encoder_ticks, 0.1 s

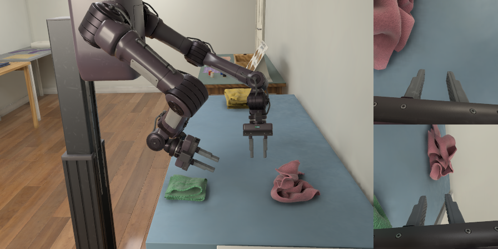R joints 54 16 -127 100 -50 -110 93, 368 -95 894, 91 -16 -38, 37 -7 93, 31. L joints 54 21 -73 54 -62 -9 10, 541 84 847, 0 -34 -94, -99 16 -6, 38. Torso joints 871. Base. Camera 375 -1251 1446, -8 94 -33, 100 7 -4
2661,2231,600,3185,1481,801,3101,31,2657,2293,1219,2659,1341,1948,2159,38,871,0,0,2048

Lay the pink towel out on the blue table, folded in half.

2666,2229,599,3180,1479,812,3104,31,2662,2282,1216,2637,1340,1956,2151,38,871,21,3,2046
